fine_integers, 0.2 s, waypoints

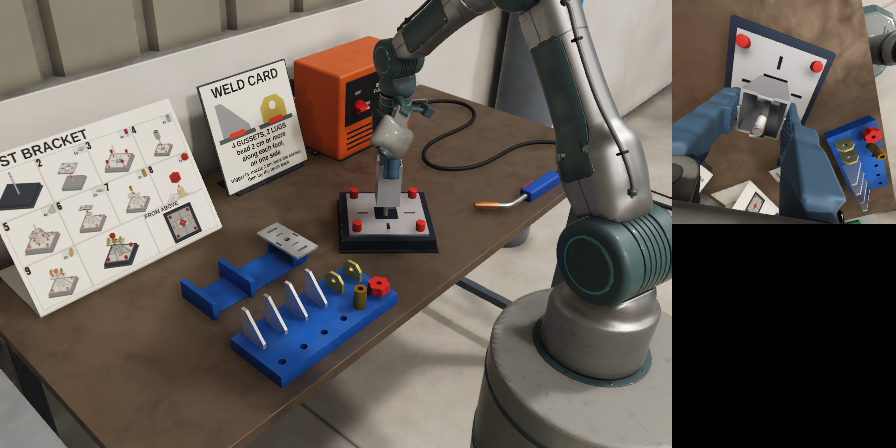R 584 4 972, -1 0 -100, -89 46 1, 50. Base. Camera -409 707 1640, 72 -42 -55, -49 -87 1
58378,361,97237,16326,-26787,-77,4977,0,0,0

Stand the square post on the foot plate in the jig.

58398,405,95603,16343,-26828,-32,4010,17,-15,1
